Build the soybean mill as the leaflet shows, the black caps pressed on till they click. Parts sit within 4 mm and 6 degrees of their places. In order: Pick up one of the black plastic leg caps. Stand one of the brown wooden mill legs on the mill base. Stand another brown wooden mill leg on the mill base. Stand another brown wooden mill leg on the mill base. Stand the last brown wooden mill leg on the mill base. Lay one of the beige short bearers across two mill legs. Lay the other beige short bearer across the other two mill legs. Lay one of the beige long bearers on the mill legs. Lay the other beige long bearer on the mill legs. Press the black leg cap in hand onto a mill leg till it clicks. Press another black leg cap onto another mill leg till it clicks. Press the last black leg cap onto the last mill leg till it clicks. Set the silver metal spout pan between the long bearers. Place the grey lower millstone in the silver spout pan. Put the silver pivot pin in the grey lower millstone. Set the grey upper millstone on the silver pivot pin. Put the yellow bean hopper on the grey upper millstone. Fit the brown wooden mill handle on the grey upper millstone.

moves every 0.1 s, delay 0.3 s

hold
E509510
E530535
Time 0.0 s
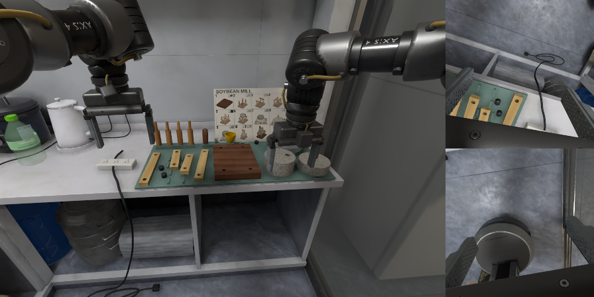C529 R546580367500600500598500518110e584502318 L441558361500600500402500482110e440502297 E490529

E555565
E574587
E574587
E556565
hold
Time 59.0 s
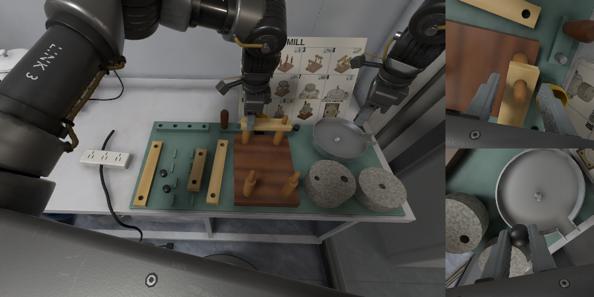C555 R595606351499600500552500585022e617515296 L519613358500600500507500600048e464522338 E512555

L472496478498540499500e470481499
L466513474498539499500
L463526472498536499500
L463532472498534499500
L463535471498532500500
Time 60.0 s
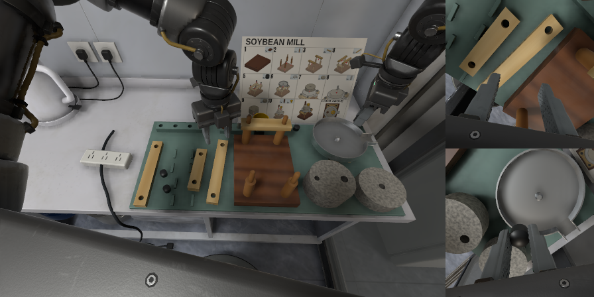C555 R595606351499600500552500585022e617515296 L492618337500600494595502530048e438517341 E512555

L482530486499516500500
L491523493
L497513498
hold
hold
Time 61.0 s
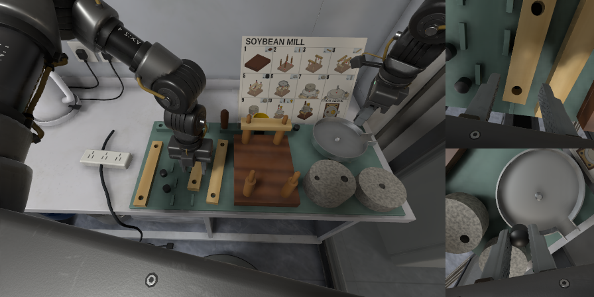C555 R595606351500600500552500585022e617515296 L478637326499600493599500489048e433530344 E512555

L500515500
L500509499
L500504499
L500501500
hold
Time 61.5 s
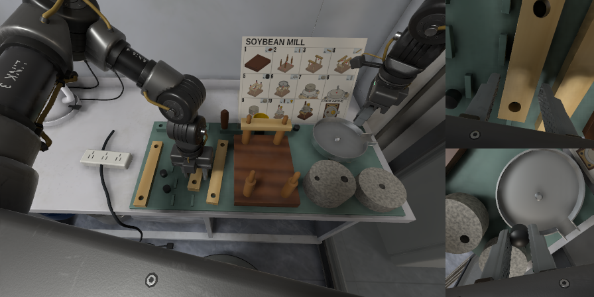C555 R595606351500600500552500585022e617515296 L479646326500600493599499490048e432540345 E512555

L500500500500500500460
L500500500500500500460
L500500500500500500460
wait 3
L500500500500500500460
hold
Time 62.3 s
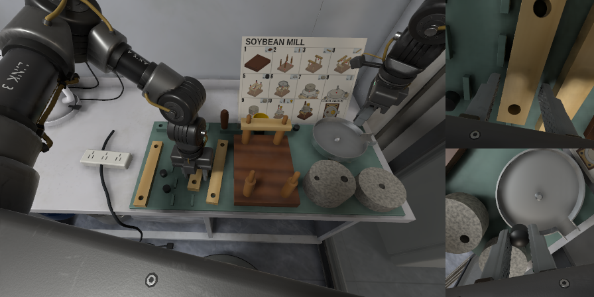C555 R595606351500600500552500585022e617515296 L479647326500600493599499490040e432540345 E512555

hold
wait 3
L500488499
L500475499500502500500
L502461499501511499500
L504453499501522499500
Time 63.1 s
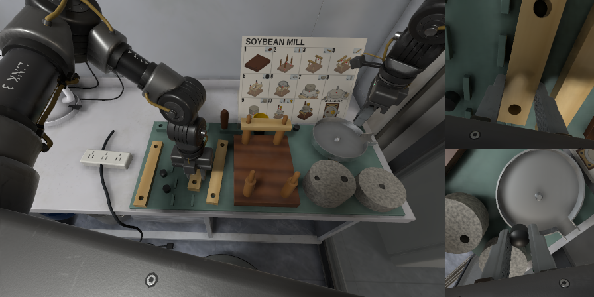C555 R595606351500600500552500585022e617515296 L479645326500600493599499490035e432539345 E512555

L510448497501531499500
L517449494501534499500e515454487
L526453491501535499500
L533458489501535499500
L538465487501534500500
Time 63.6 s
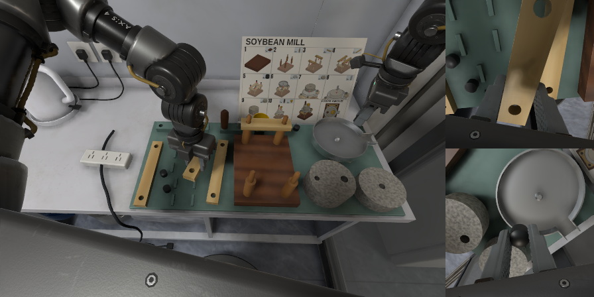C555 R596606351500600500552500585022e617515296 L482623325500600495589498454035e433520341 E512555

L542470487502532499500
L545473486501531499500
L546475485501531499500e540479482
L546478484501532499500e540480480
L546482484501532498500e539485480
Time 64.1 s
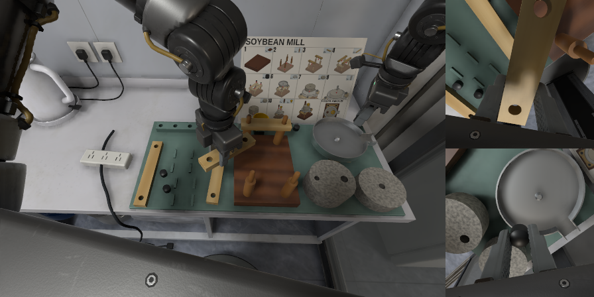C555 R595606351500600500552500585022e617515296 L501605319499600498548498412035e450505334 E512555

L540497486501527498500
L532513490501520499500
L519522494501511499500
L508521498
L501513499
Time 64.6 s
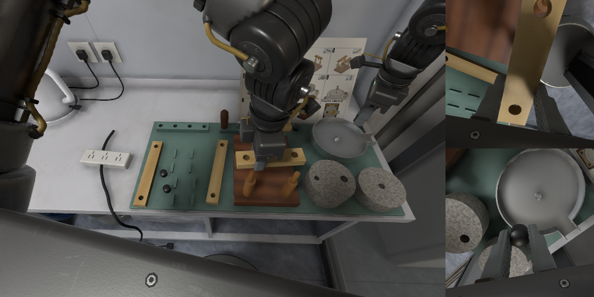C555 R595606351500600500552500585022e617515296 L522601312500600500502500400035e469501327 E512555

L499505500500500500500
L499500500
hold
hold
L500501500
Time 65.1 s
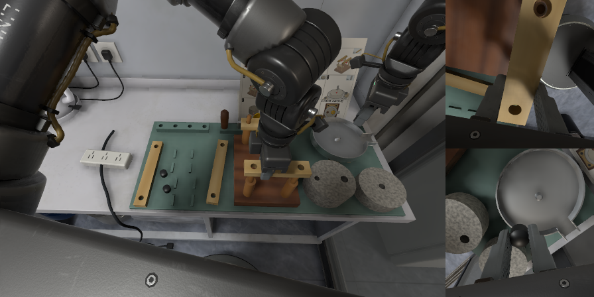C555 R596606351500600500552500585022e617515296 L524607311500600500498500400035e473505327 E512555

L500503499
L501505498
L501506499
L500506500
L500506500
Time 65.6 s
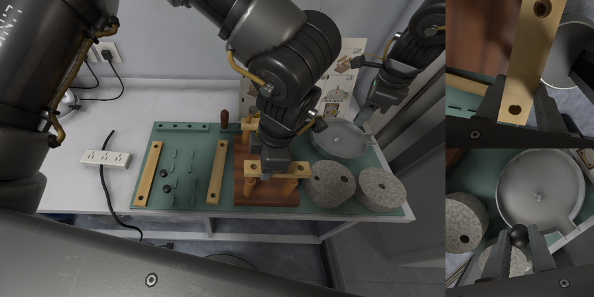C555 R595606351500600500552500585022e617515296 L524608311500600500498500400035e474506328 E512555

L499505500
L500505500
L500506500
L500506500
L500506500
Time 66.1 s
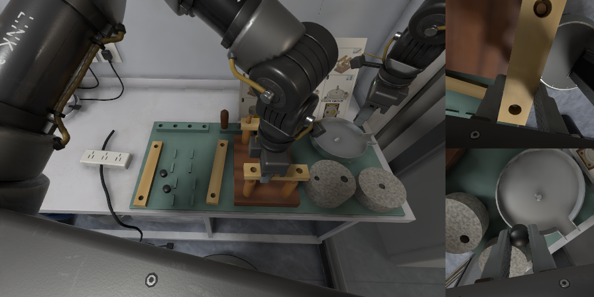C555 R595606351500600500552500585022e617515296 L524611311500600500498500400035e475508328 E512555

L500506500
L500506499
L500506499
L500506500
L500506500
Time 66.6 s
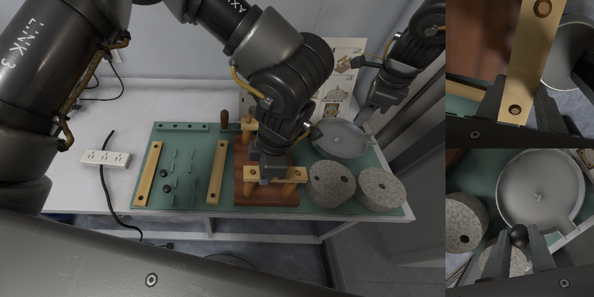C555 R595606351500600500552500585022e617515296 L525614311500600500498500400035e476511329 E512555

L500506500
L500506500
L500505500
L500505500
L499506500
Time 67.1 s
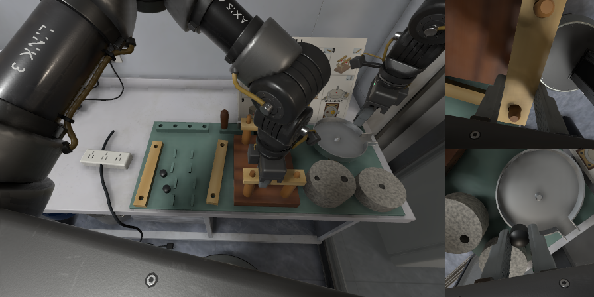C555 R595606351500600500552500585022e617515296 L525617311500600500498500400035e477513330 E512555

L499506500
L500506500
L500505500
hold
L500502500500500500500
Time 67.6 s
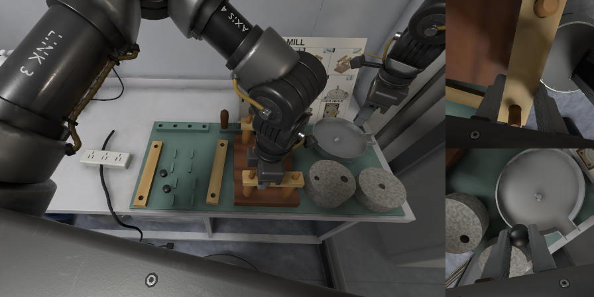C555 R595606351500600500552500585022e617515296 L524620311500600500498500400035e477516330 E512555

hold
hold
L500500500
hold
hold
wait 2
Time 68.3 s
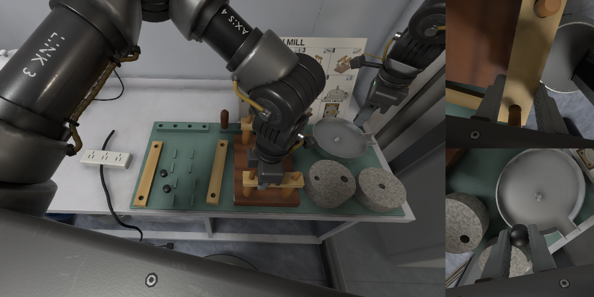C555 R595606351499600500552500585022e617515296 L525621311500600500498500400035e477516331 E512555

hold
hold
hold
L500500500500500500513
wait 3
L500498500
L499487500500498500500
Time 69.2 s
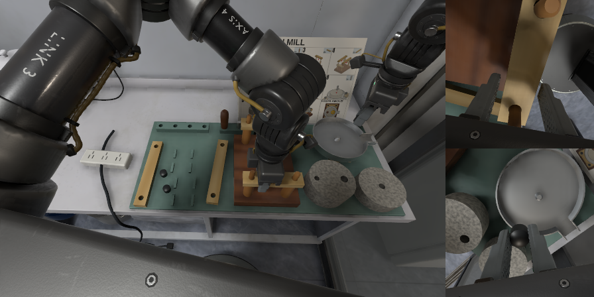C555 R595606351500600500552500585022e617515296 L525621311500600500498500400048e477516331 E512555

L499474500500494500500
L496462502500482500500
L493458505500468500500
L487466510500460500500
L481480515500458500500
L474499521499458500500e471502511
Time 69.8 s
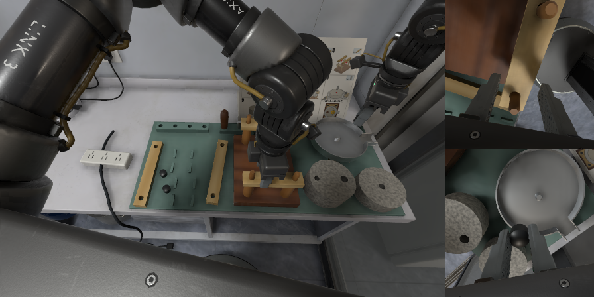C555 R595606351499600500552500585022e617515296 L524610312500600500514500401048e471508329 E512555

L469514525499458500500
L465527528500460501500
L464535528500462501500
L466542527500462500500
L470546524500463500500
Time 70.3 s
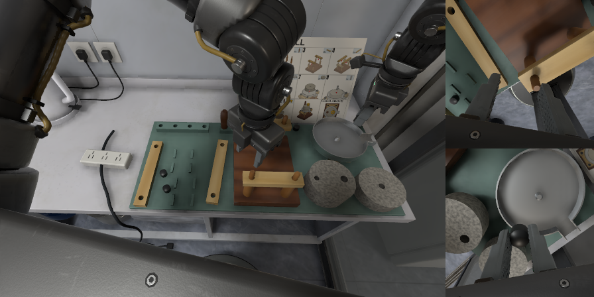C555 R595606351499600500552500585022e617515296 L510608322501600500580500441048e457510335 E512555

L477551518500474500500
L484551513501488500500e493538510
L491543507
L496531503
L499516500
